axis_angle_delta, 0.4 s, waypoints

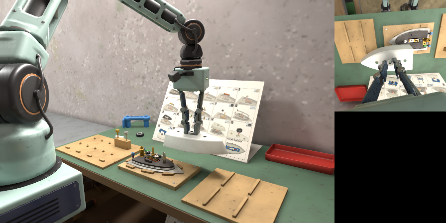R 483 -95 986, 2 0 -100, -24 97 -1, 21. Base. Camera -108 -480 1204, 75 62 -23, 63 -78 -2

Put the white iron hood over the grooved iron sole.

position: -5.7 10.0 0.7; rotation: 0.28 -0.31 -0.91 0.6; gripper: 0.1
